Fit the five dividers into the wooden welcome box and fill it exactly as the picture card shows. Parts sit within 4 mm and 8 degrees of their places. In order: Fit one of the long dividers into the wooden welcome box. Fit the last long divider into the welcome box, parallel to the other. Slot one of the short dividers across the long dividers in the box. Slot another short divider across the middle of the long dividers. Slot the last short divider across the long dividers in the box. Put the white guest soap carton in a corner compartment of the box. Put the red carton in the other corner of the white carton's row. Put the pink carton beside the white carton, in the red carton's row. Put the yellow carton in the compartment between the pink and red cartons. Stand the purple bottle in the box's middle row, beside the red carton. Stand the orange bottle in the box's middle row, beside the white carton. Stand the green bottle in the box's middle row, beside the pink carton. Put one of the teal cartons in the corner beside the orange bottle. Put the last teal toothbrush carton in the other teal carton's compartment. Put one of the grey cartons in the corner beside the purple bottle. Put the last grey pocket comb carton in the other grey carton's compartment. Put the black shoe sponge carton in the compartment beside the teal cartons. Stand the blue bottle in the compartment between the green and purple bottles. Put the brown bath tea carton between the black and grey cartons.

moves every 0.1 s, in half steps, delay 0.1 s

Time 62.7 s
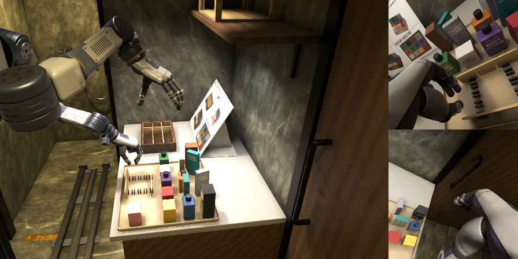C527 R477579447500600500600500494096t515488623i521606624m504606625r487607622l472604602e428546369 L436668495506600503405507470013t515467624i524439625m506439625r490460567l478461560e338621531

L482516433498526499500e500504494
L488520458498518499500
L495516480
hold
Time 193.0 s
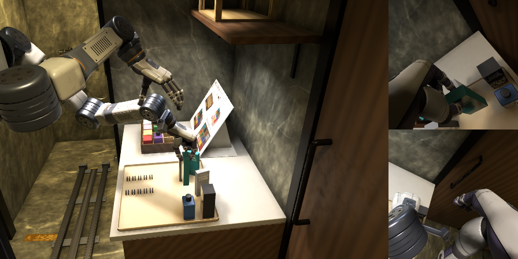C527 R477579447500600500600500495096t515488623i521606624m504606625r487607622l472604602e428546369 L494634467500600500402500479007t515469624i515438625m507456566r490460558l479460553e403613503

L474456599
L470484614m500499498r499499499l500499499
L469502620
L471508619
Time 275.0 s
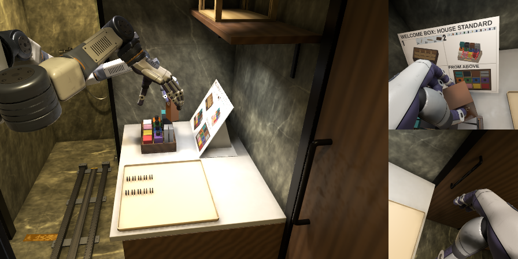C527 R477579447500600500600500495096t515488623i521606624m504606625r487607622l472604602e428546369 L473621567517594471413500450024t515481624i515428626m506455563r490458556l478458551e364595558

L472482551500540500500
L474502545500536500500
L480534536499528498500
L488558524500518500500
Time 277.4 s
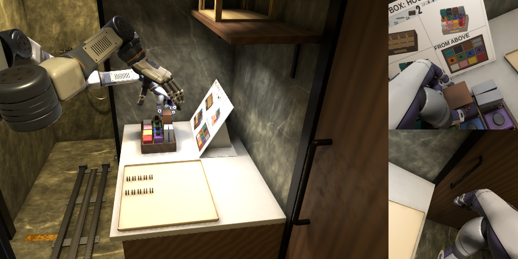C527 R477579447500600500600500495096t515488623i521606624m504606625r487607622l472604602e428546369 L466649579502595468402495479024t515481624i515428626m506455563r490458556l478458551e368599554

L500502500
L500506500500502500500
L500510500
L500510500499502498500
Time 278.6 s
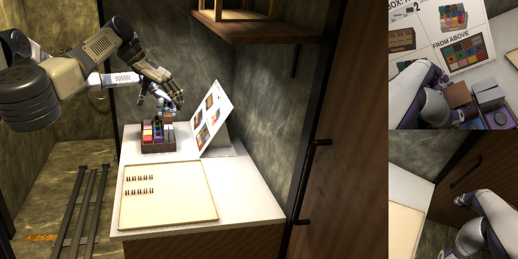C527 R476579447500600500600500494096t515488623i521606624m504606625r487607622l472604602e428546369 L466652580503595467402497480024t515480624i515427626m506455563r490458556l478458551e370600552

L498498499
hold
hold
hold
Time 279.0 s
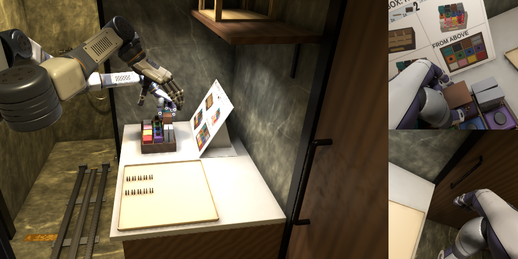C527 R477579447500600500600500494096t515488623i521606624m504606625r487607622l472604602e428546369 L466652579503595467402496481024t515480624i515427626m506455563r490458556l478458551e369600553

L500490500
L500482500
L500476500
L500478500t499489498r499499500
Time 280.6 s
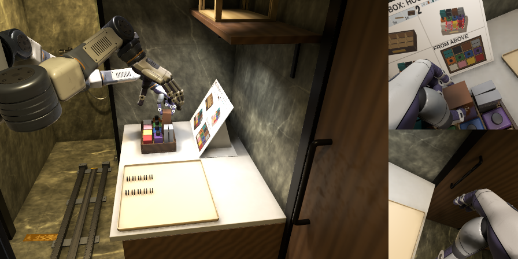C527 R477579447500600500600500494096t515488623i521606624m504606625r487607622l472604602e428546369 L466647579499593464402492481024t515480624i515428626m506455563r489457556l478458551e371598554

L500498500497500503500
L500500500497500503500
L500498500497500503500
L500498500497500503500
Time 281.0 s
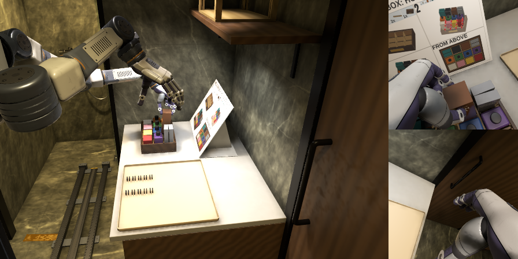C527 R477579447500600500600500494096t515488623i521606624m504606625r487607622l472604602e428546369 L466647579497593463402490482024t515480624i515428626m506455563r489457556l478458551e372597554

L498498499497500503500
L498500499497502503500
L500500500495502503500
L500498500
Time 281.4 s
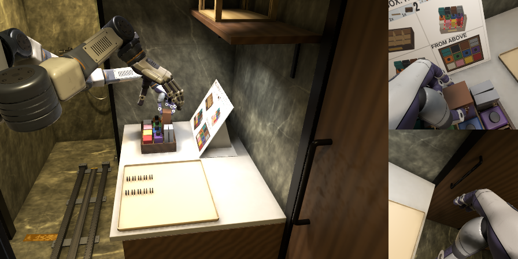C527 R477579447500600500600500494096t515488623i521606624m504606625r487607622l472604602e428546369 L466647579496592461402488482024t515480624i515428626m506455563r489457556l478458551e374596554

L498500499497500505500
L498498499497500505500
hold
L500498500497502503500
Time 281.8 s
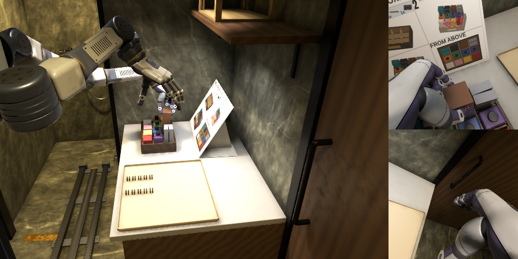C527 R477579447500600500600500494096t515488623i521606624m504606625r487607622l472604602e428546369 L466646579494591459403485483024t515480624i515428626m506455563r489457556l478458551e376595554

L500498500497502503500
L500498500497500505500
L498500499497500505500
hold
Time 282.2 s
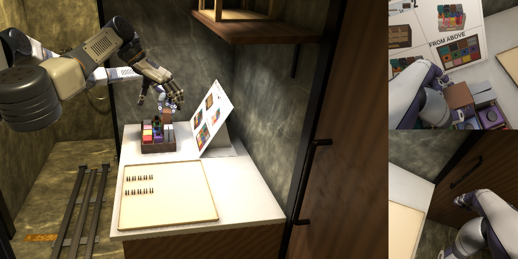C527 R477579447500600500600500494096t515488623i521606624m504606625r487607622l472604602e428546369 L466646579491590457403483483024t515480624i515427626m506455563r489457556l478458551e378594554

L498500499497502503500
L498498499497500503500
L500498500495500505500
hold
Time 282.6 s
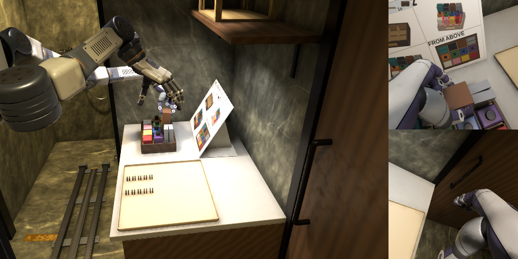C527 R477579447500600500600500494096t515488623i521606624m504606625r487607622l472604602e428546369 L465646579490589455403481484024t515480624i515427626m506455563r489457556l478458551e379593554

L501500498497502503500
L499500498497502503500
L498498499497500505500
L498498499497500505500
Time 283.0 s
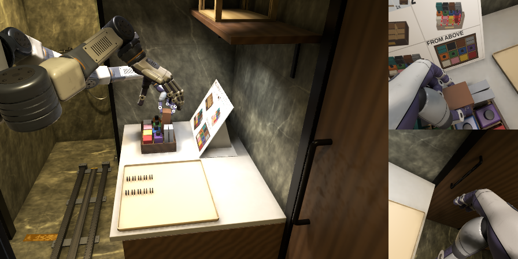C527 R477579447500600500600500494096t515488623i521606624m504606625r487607622l472604602e428546369 L466646579488587453403479485024t515480624i515427626m506455563r489457556l478458551e381592553

hold
L498500499497502503500
L498500499497502505500
L498500499497500505500
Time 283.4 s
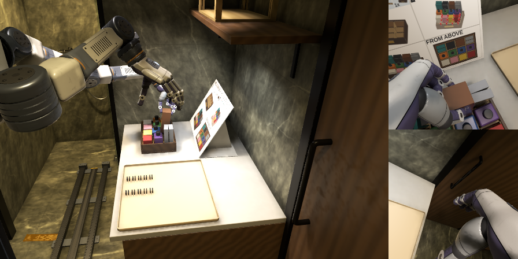C527 R477579447500600500600500494096t515488623i521606624m504606625r487607622l472604602e428546369 L465646579486586451404476486024t515480624i515427626m506455563r489457556l478458551e384591553

L500500500497500505500
L498500499
L498498499497502503500
L498498499495502503500
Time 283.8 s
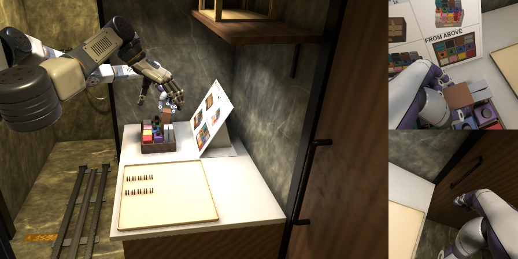C527 R477579447500600500600500494096t515488623i521606624m504606625r487607622l472604602e428546369 L465646579484585450404474487024t514480624i515427626m506455563r489457556l478458551e386590553

L498498499495500505500
L501498498497500505500
Lt503488498
L498498499497502503500
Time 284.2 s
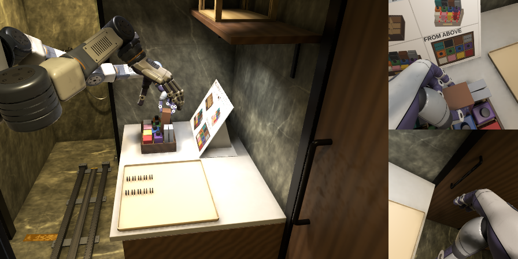C527 R477579447500600500600500494096t515488623i521606624m504606625r487607622l472604602e428546369 L466645579482583448405472488024t514480624i515427626m506455563r489457556l478458551e388588552

L498498499497502505500
L498498499497500505500
L498500499497500505500
hold
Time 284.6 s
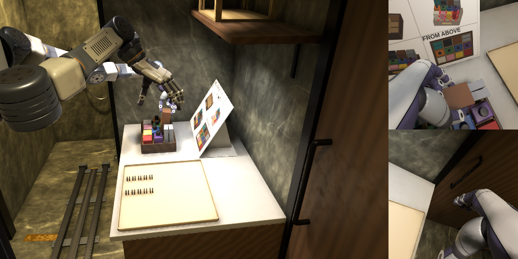C527 R477579447500600500600500494096t515488623i521606624m504606625r487607622l472604602e428546369 L465645579480582446405470488024t515481624i515427626m506455563r489457556l478458551e391586552

L498498499497502503500
L498498499497502505500
hold
L499500498497500505500
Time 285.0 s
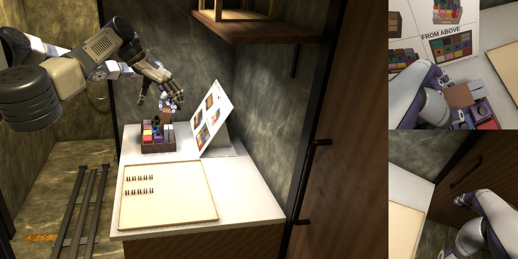C527 R477579447500600500600500494096t515488623i521606624m504606625r487607622l472604602e428546369 L465645579478580444406467490025t515481624i515427626m506455563r489457556l478458551e395583551

L498500499
L498498499495500505500e540450490
L499498498e542448488
L496496499e531466494
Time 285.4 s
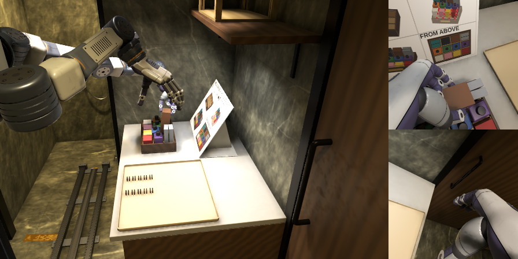C527 R477579447500600500600500494096t515488623i521606624m504606625r487607622l472604602e428546369 L465645579477578442407466490025t515481624i515427626m506455563r489457556l478458551e401575550

L497498495499502502500e509488496
L495498497499502504500e502496499
L495498497
L495498497
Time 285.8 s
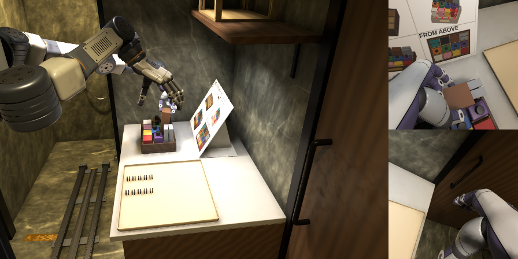C527 R477579447500600500600500495096t515488623i521606624m504606625r487607622l472604602e428546369 L465645578476578442407465491025t515481624i515427626m506455563r489457556l478458551e403574549

L495498497499502504500
L495498495
hold
L495498497497500503500
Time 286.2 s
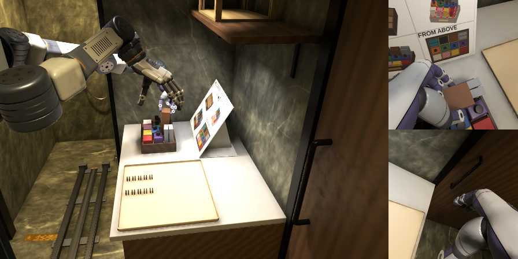C527 R477579447500600500600500494096t515488623i521606624m504606625r487607622l472604602e428546369 L465644578475577442407464492025t515481624i515427626m506455563r489457556l478458551e403573549

L493498496
hold
L495498497499502504500
L495498497
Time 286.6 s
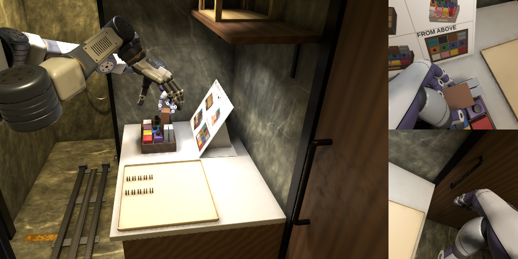C527 R477579447500600500600500494096t515488623i521606624m504606625r487607622l472604602e428546369 L465644577475577441407464493025t514481624i515426626m506455563r489457556l478458551e403573549

L493498496
L493498496499500504500e500502500
Le498504501
L493500496499502504500
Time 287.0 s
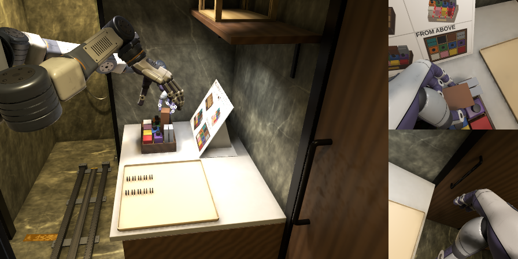C527 R477579447500600500600500494096t515488623i521606624m504606625r487607622l472604602e428545369 L464644577474576441407463493025t514481624i515426626m506455563r489457556l478458551e403573549

L493500496497502503500
hold
Lt505488498
L496500499499500504500
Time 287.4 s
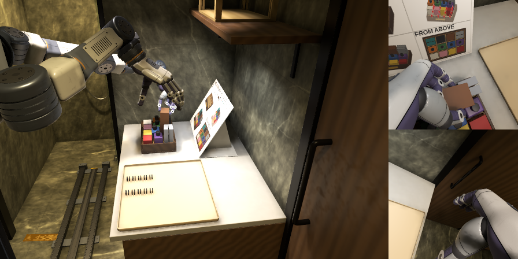C527 R477579447500600500600500494096t515488623i521606624m504606625r487607622l472604602e428545369 L464644577473576440407463494025t514481624i515426626m506455563r489457556l478458551e402574549

Le504496499
hold
hold
hold
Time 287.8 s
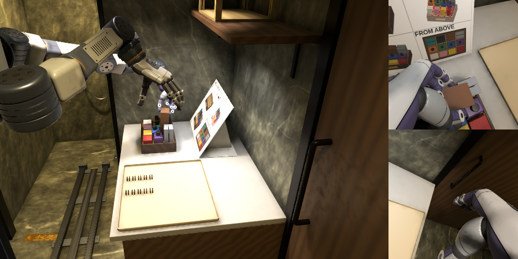C527 R477579447500600500600500494096t515488623i521606624m504606625r487607622l472604602e428546369 L464644577473576440408462494026t515481624i515426626m506455563r489457556l478458551e403574549

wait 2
L493498496499500504500
Le502502501
L493498496499502504500
L495500497499502504500t498490498i501511498
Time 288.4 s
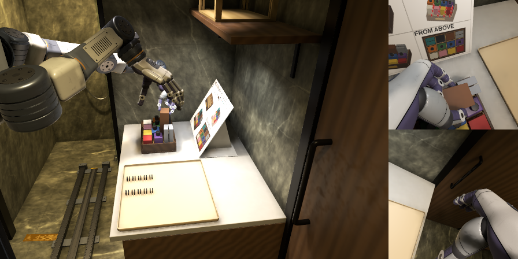C527 R477579447500600500600500495096t515488623i521606624m504606625r487607622l472604602e428545369 L463643577472575440408461494013t518473623i516436624m506455563r489457556l478458551e403574549

L499502496498500501500t498495499i501505499
L499506496t497503502i499498502m500501512r501503510l501503509
Lt498503502i499498502
Lt499501502r500502508e496508501
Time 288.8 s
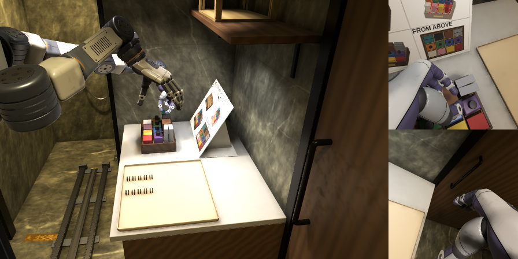C527 R477579447500600500600500495096t515488623i521606624m504606625r487607622l472604602e428546369 L463644576471574439408460495007t516470623i516439625m506457568r490459561l478460555e402574549

Lt499496500i500504500
Lt500495500i500504500
Lt500495500i500504500
Lt500496500i500504500
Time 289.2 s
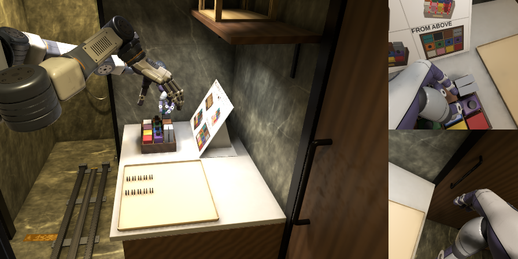C527 R477579447500600500600500494096t515488623i521606624m504606625r487607622l472604602e428546369 L463644576471574439408460495003t515467624i516442625m506457574r490460566l479461560e402575549

Lt500496500i501505500
Lt500496500i501505500
Lt500496500i501505500
Lt500504500i500498500
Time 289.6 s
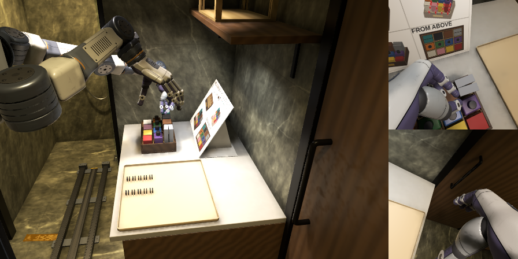C527 R477579447500600500600500494096t515488623i521606624m504606625r487607622l472604602e428546369 L463644576471574439408460495000t515462624i517447626m506457574r490460566l479461560e402575549

L496494501t500517500i498480500e463532515
L488482497t500519500i498479499e426556528
L479476494
L469468494502500499500
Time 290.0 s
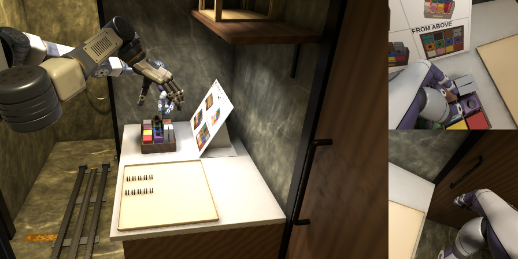C527 R477579447500600500600500495096t515488623i521606624m504606625r487607622l472604602e428546369 L462642575471574440408460495019t515477624i515431626m506456575r490460566l479461560e391583553

L458464493507500496500
L450464493513500491500
L445470496518500486500
L443478497524500486500e384512524
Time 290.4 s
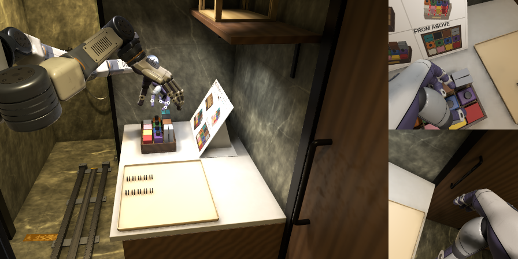C527 R477579447500600500600500495096t515488623i521606624m504606625r487607622l472604602e428546369 L453636574474579445407464492025t515481624i515426625m506456574r490460566l479461560e369586561

L438482498529500483500e388522508
L434484501530500481500e387524497
L431482503532500481500e389520492
L429482502532500481500
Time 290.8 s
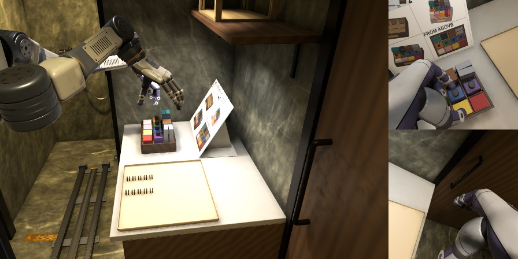C527 R477579447500600500600500495096t515488623i521606624m504606625r487607622l472604602e428546369 L441632575485591462403478486025t515481624i515426625m506456574r490460566l479461560e347590562

L429482502534500482500
L431484503534500482500
L434484501532500481500
L435486502529500483500
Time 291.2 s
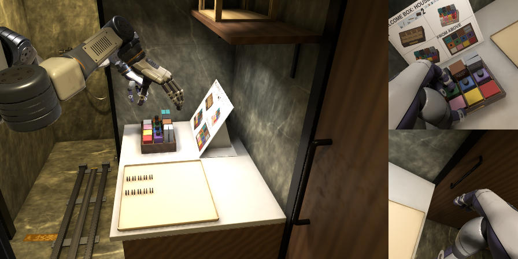C527 R476579447500600500600500495096t515488623i521606624m504606625r487607622l472604602e428546369 L428629577498599485402495482025t515481624i515426625m506456574r490460566l479461560e327597554

L448488503526500486500
L463492501519500491500
L480496499
hold
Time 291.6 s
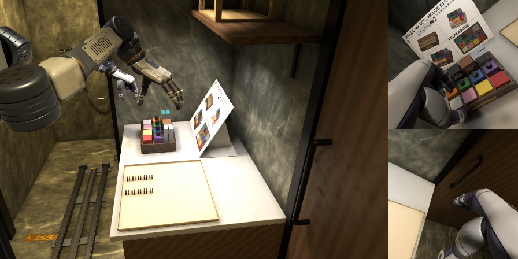C527 R476579447500600500600500495096t515488623i521606624m504606625r487607622l472604602e428546369 L419626577507600501402507482025t515481624i515426625m506456574r490460566l479461560e317600547

hold
hold
hold
L500500500
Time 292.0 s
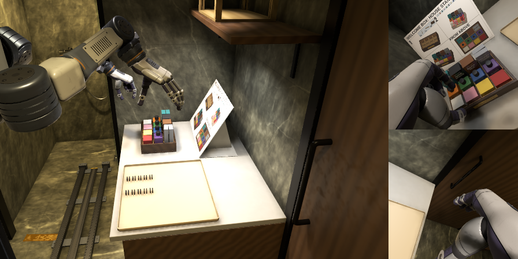C527 R477579447500600500600500494096t515488623i521606624m504606625r487607622l472604602e428546369 L418626577507600501402507482025t515481624i515426625m506456575r490460566l479461560e317600547

hold
hold
hold
hold
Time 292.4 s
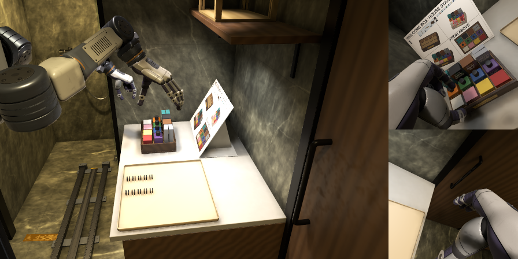C527 R477579447500600500600500494096t515488623i521606624m504606625r487607622l472604602e428546369 L418626577507600501402507482025t515481624i515426625m506456575r490460566l479461560e317600547

hold
hold
hold
hold
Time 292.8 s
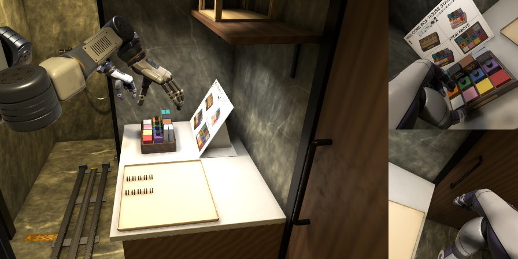C527 R477579447500600500600500495096t515488623i521606624m504606625r487607622l472604602e428546369 L418626577507600501402507482025t515481624i515426625m506456575r490460566l479461560e317600547

done
